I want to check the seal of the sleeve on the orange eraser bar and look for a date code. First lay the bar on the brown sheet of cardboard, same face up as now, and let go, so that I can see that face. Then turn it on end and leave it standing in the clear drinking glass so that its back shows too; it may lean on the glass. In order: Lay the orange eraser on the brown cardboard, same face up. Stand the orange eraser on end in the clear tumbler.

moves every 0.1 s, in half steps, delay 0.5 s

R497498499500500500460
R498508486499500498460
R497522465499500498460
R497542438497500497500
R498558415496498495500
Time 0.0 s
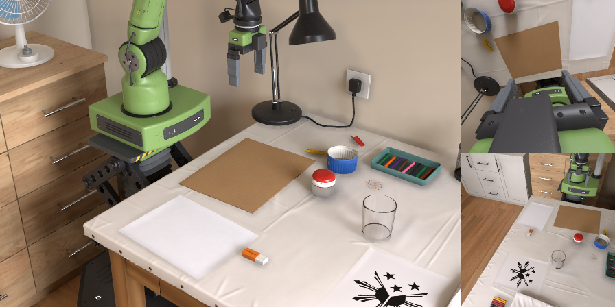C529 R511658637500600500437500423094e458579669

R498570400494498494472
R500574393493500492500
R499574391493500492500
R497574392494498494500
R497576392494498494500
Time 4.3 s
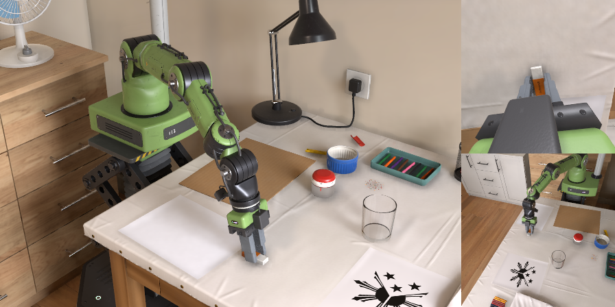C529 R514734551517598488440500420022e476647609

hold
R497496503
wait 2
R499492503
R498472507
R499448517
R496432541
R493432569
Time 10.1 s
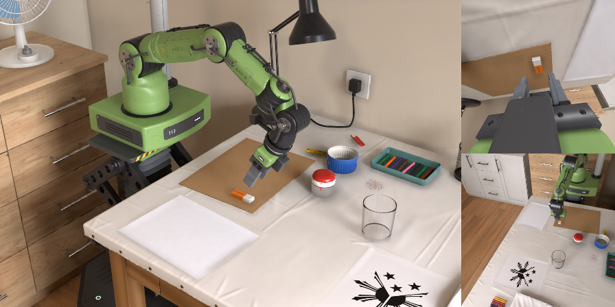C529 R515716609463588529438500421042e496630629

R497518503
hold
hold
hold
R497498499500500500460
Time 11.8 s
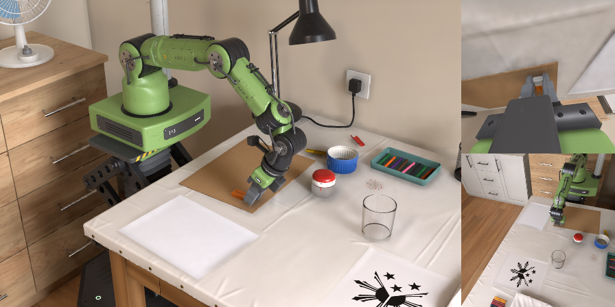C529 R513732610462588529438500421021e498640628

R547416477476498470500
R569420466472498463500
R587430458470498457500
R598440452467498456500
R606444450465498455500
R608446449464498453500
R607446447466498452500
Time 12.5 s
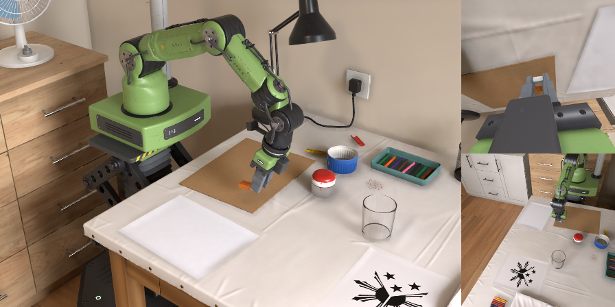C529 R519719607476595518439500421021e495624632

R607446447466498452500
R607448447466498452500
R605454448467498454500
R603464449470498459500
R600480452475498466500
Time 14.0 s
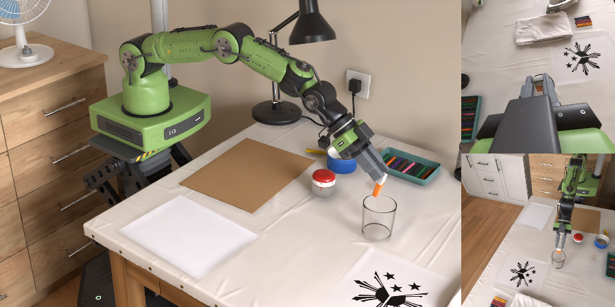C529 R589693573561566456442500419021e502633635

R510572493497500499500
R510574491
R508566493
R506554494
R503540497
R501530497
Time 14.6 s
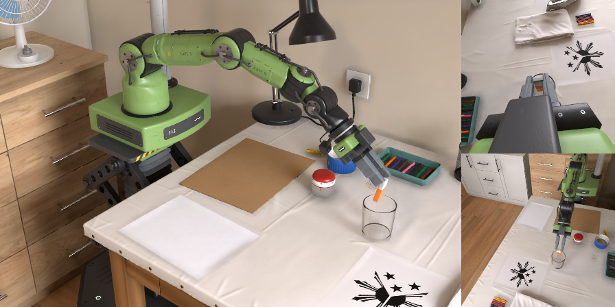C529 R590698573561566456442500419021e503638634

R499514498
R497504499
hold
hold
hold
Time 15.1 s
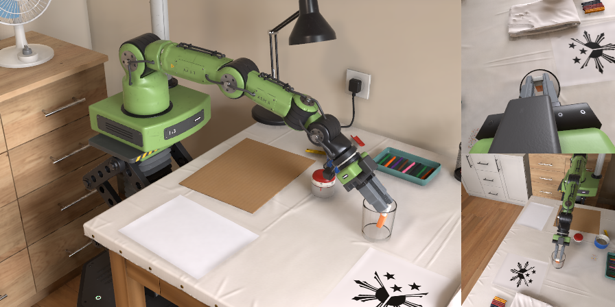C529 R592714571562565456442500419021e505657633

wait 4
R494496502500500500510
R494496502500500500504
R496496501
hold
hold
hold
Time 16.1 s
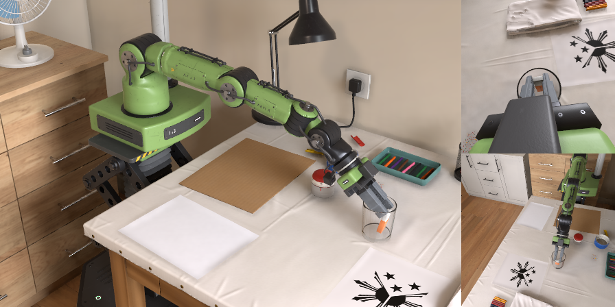C529 R593716570562565456442500419021e505661633

hold
hold
R493476504
R486454509
R476432516503500501500
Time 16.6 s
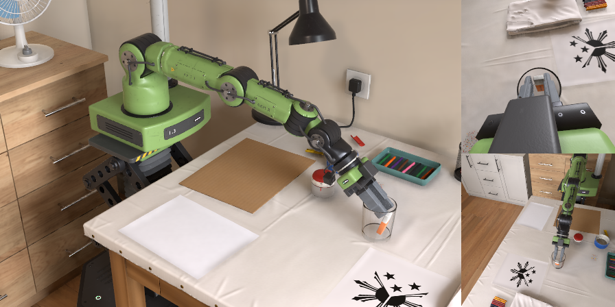C529 R593716570562565456442500419025e505661633

R465424523506500506500
R457414528508500512500
R451414532511500515500
R457428528511500513500
R469450520507500510500
R483474512
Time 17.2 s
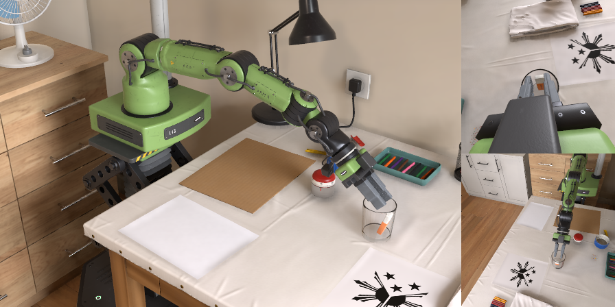C529 R591709572562565456442500419025e504647633

hold
hold
hold
hold
hold
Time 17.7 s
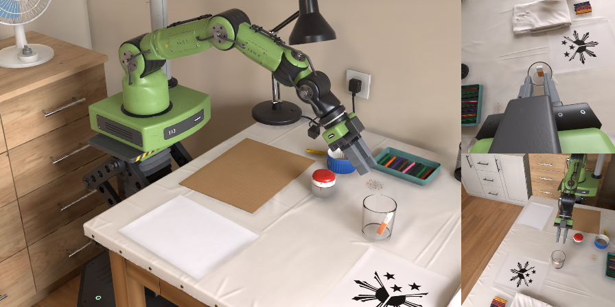C529 R581691579555574461442500419025e499624637

hold
hold
hold
hold
hold
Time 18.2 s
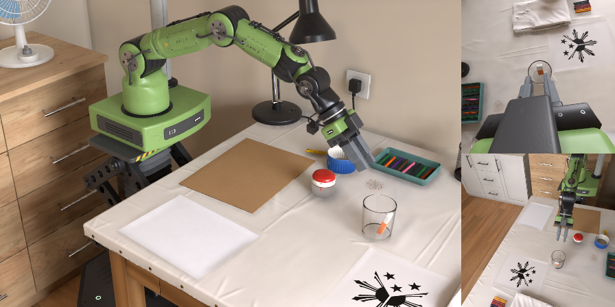C529 R580690579554575461442500419025e499623638

hold
hold
hold
hold
hold
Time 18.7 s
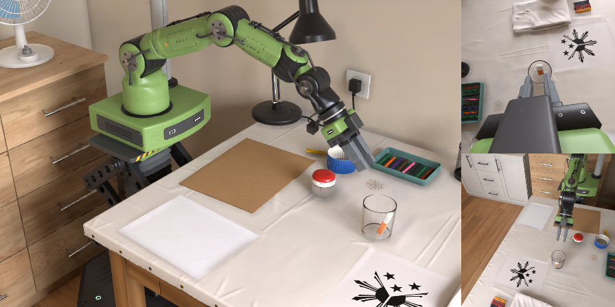C529 R580690579554575461442500419025e499623638

done
